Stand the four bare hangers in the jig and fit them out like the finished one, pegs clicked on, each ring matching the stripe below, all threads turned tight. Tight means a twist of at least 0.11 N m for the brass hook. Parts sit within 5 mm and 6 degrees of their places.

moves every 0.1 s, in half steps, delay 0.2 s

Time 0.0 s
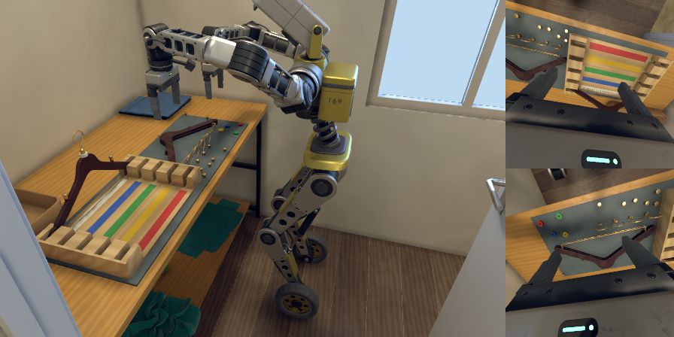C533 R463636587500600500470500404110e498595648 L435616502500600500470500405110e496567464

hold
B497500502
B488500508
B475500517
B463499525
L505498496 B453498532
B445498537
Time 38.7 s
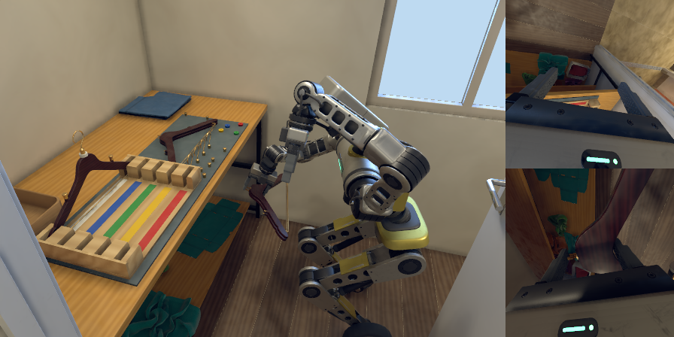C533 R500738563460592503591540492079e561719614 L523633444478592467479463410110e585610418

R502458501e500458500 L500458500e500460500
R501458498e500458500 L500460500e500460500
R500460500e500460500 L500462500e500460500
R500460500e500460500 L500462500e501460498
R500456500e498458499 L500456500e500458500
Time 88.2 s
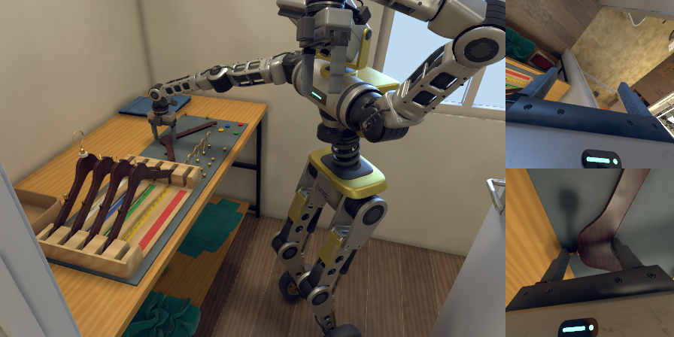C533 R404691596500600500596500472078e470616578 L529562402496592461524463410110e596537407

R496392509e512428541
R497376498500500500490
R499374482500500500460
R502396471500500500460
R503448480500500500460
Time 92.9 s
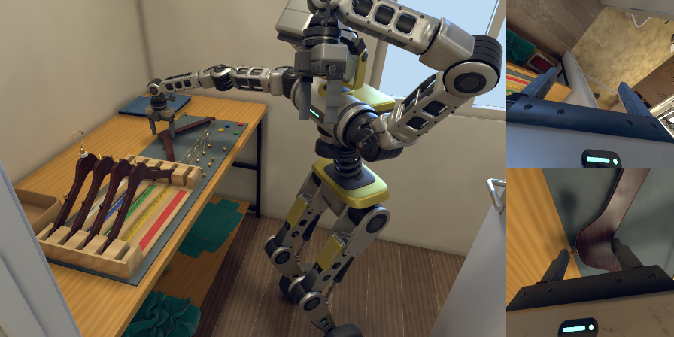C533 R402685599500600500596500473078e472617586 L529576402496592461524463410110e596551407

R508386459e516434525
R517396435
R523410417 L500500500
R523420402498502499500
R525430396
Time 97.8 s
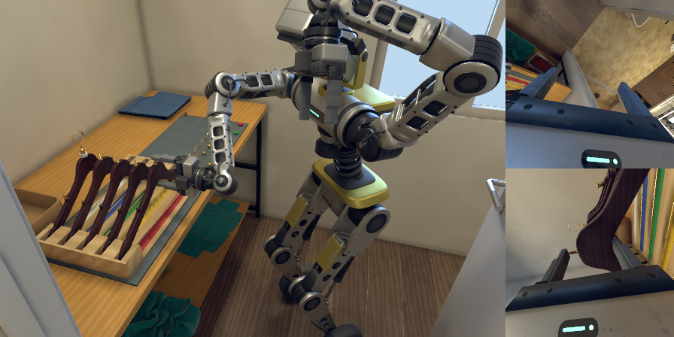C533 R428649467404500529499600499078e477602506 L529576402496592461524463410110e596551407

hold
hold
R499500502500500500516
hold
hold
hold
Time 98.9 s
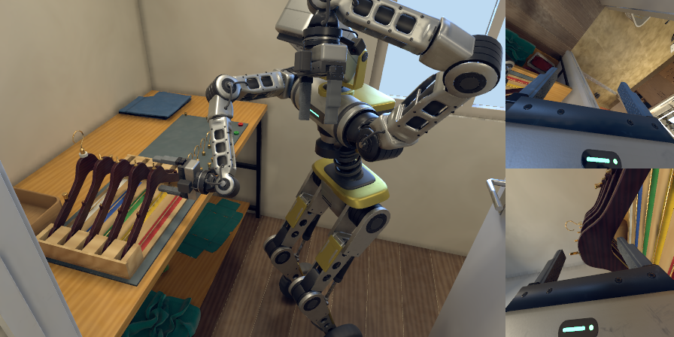C533 R432650468404503529503600500094e477601507 L529576402496592461524463410110e596551407

R546504592479502442500e457442618
R545506599475504441500e459454642
R543508605467510445500e468476652
R542508607459518452500e481490661
R542508604457526458500
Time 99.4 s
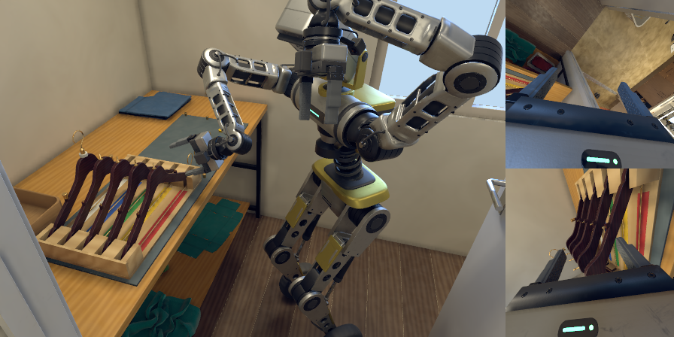C533 R445651492419553525549584478091e467589539 L529576402496592461524463410110e596551407

R539506597456534462500
R538508596456540465500
R537508598460542467500
R537508598462544467500
R538508596466546465500
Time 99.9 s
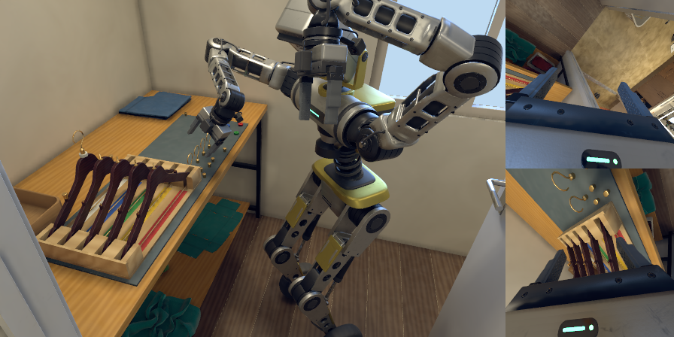C533 R455653519450585516558546433091e472594581 L529576402496592461524463410110e596551407

R539508597471548466500
R540508600474550465503
R539510604478552466500
R538512609484554468500
R541514616489558474500
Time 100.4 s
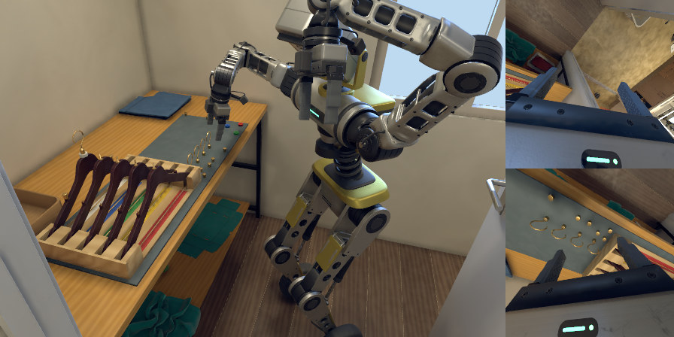C533 R466655546485599504528508404094e497608612 L529576402496592461524463410110e596551407

R541514621492562481500e627566548
R540518623496564489500e629562532
R539522622500566497500e636534519
R539524622503566500500e636496509
R538526619503566500500e623470500
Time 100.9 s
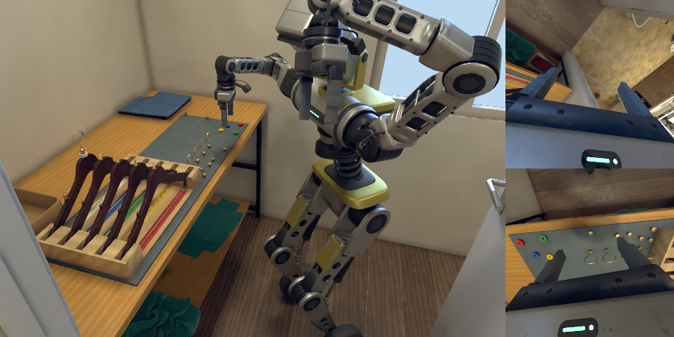C533 R479660581500600499465499406094e532622623 L529576402496592461524463410110e596551407

R536526612503566500500e602474491
R533528605503566500500e581492486
R531532598503566500500e569506485
R533536592501566498500e552508484
R533546590500560500500e545510484
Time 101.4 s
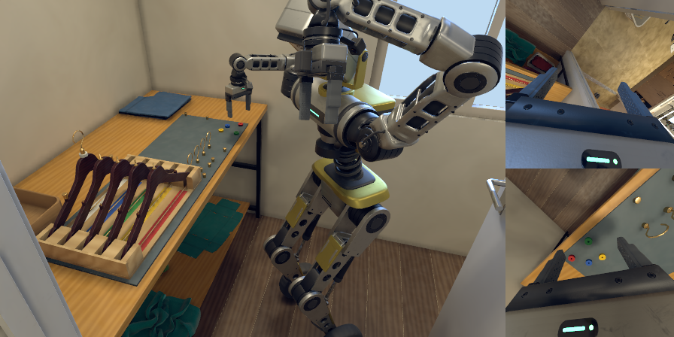C533 R488667608500600500420500439094e558619621 L529576402496592461524463410110e596551407

R532554587502552501500e536512485
R525556564502532501500
R515550536500512500500
R506528515
R502508504
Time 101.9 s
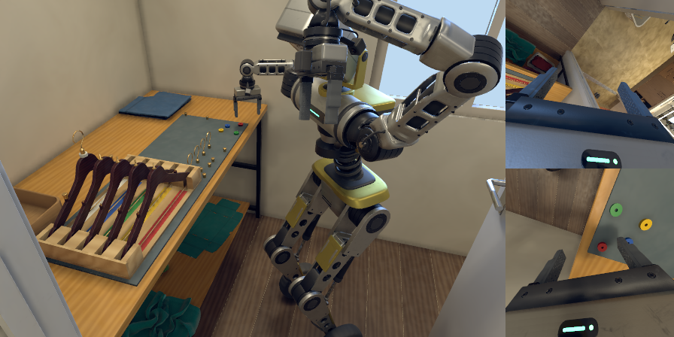C533 R495682627500600499403500474094e566621617 L529576402496592461524463410110e596551407

R500500500
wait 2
R500490500e500494500 L500490500e500490500
R500476500e500478500 L500476500e500474500
R500460500e500462500 L500460500e500460500
R500450500e500454500 L500450500e499454502
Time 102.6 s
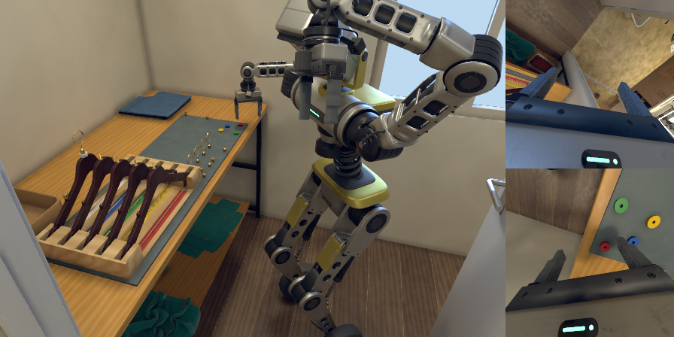C533 R495680627500600500404500474094e567620617 L529574402496592461524463410110e596549407

R498446499e500452500 L500446500e498454503
R500452500e500454500 L500454500e499456502
R500456500e500456500 L500456500e500458500
R500460500e500458500 L500460500e500458500
R500466500e500462500 L500466500e501460498
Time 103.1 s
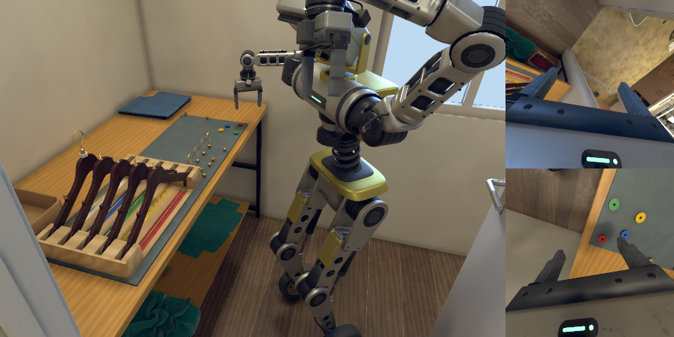C533 R495667627500600500404500473094e567607617 L529561402496592461524463410110e596536408

R500480500e500472500 L500480500e504470495
hold
hold
hold
hold
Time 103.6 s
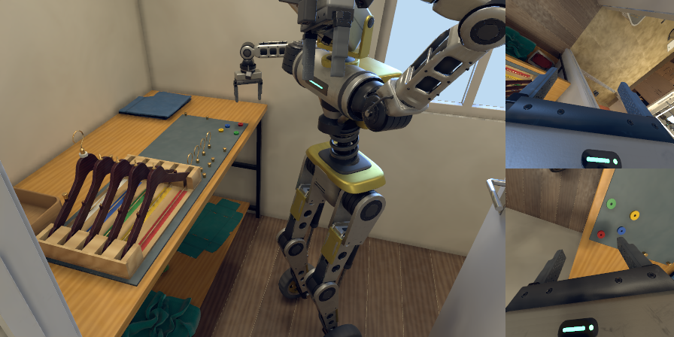C533 R495661627500600500404500473094e567601617 L529555402496592461524463410110e597530407

R500500500
B500500497
B500500489
B500500477
R502500501 B500500464
L499500502 B500500453
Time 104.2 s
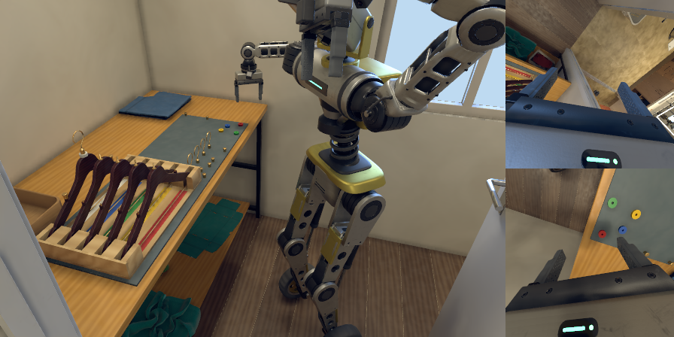C533 R499661630500600500403500477094e570601617 L526555404495592461521463409110e593530406

R502500501 B500500444
R502500501500502500500 B500500436
B500500430
B500500425
L499500502 B500500423
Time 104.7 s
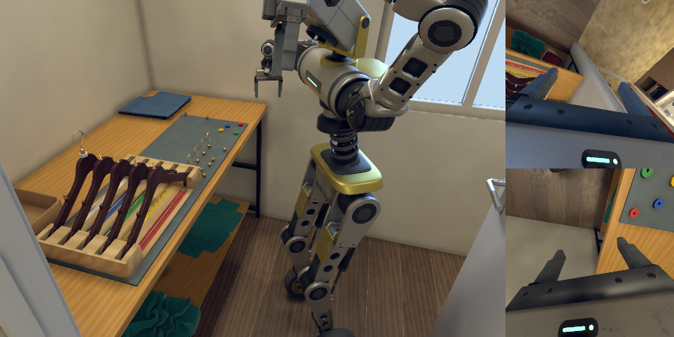C533 R529661642500600500400500499094e596601614 L505555416486592463500463407110e571530404

B500500423
B500500426
B500500430
B500500435
B500500443
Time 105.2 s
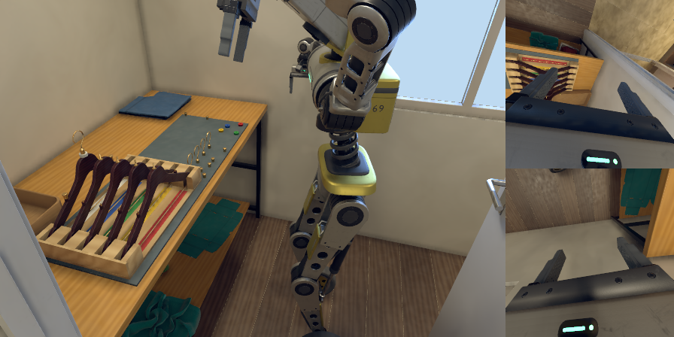C533 R566661648500600500403500525094e626601602 L485555436477592468477463410110e543530408

L500500497 B500500453
B500500463
B500500475
R497500500 B500500487
R497500500501498498500 L501500498 B505500497
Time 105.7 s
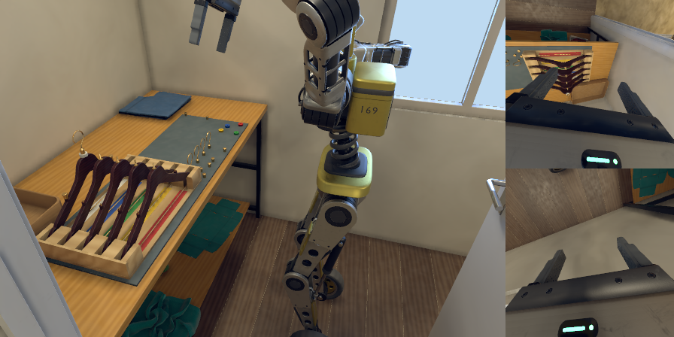C533 R594661646500600500410500543094e642601592 L473555453472592473460463416110e528530413

B517500501
B533500501
B546500500
B553500499
B554500499
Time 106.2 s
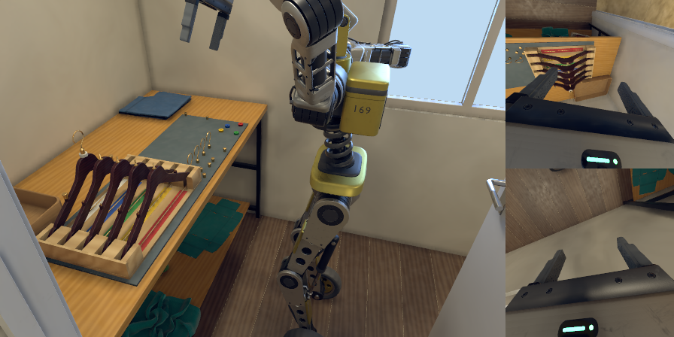C533 R586661649500600500410500543094e630601596 L465555456471592473459463417110e516530417

B549500500
B539500500
B524500500
B508500501
R504498498 B499500509
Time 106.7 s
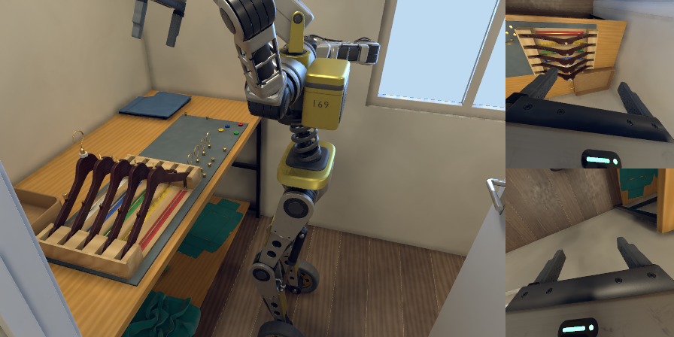C533 R561662657501600500410500543094e608601603 L439556465472592473459463417110e493530424

B498500520
R497500500 B499500533
L496502499 B500500545
R497500500 L501500498 B501500555
B501500563
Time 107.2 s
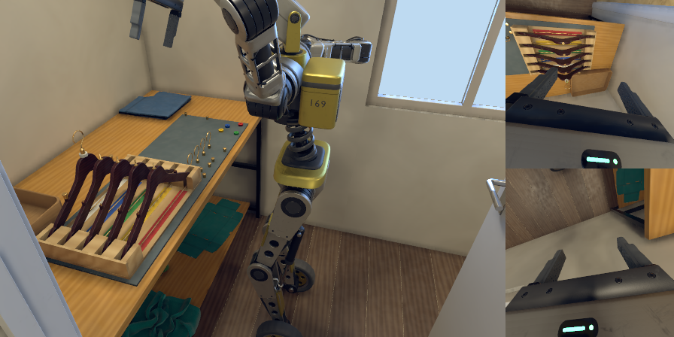C533 R547661659500600500406500534094e600601609 L444555456474592470467463413110e502530421

B501500569
L500500500 B500500574
R500500500 L501500498 B500500576
B500500575
B500500572
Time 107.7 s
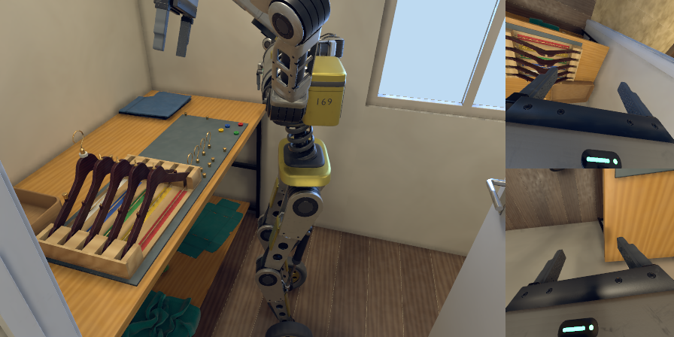C533 R512661657500600500401500511094e572601623 L461555436482592465488463408110e528531415

B500500568
B500500562
B500500553
B500500542
R502500501 L499500502 B500500530
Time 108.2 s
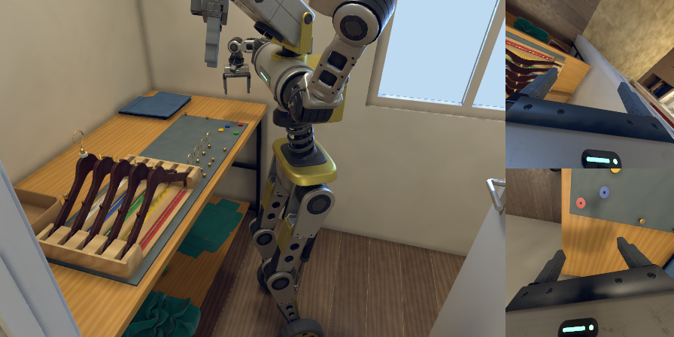C533 R477661646500600500401500486094e544601629 L483555419491592462512463408110e553531416

B500500518
R502500501
R502500501 L497500500
hold
hold
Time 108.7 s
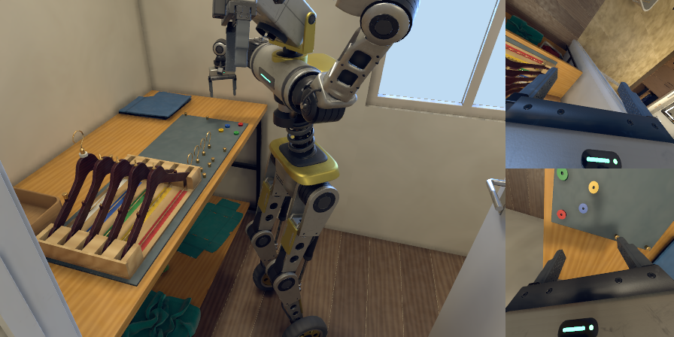C533 R467661642500600500402500478094e537601629 L491555415494592461520463409110e558530417

hold
hold
Re499468504
Re497442508
Re491438508
Re489440504
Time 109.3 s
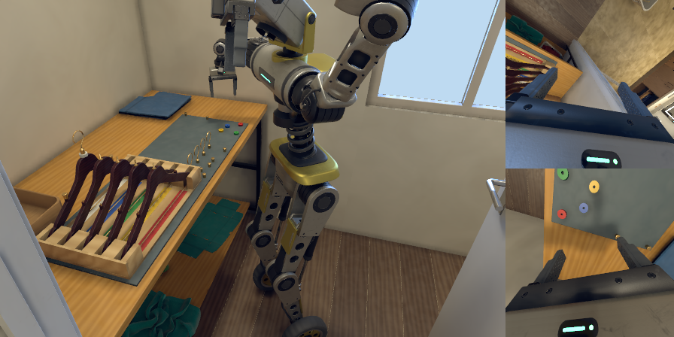C533 R467661642500600500402500478094e537595629 L490555416494592461520463409110e558530417

Re485438504
Re480444503
Re480440500
Re476444499
Re475446496
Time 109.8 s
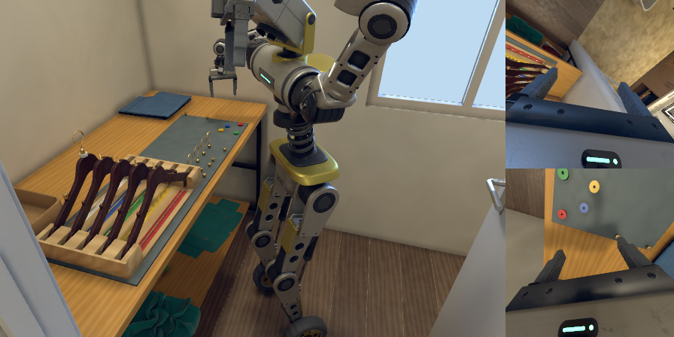C533 R467661642500600500402500478094e532579630 L490555415494592461520463409110e558530417

Re474448495
Re472452494
Re478468496
hold
hold
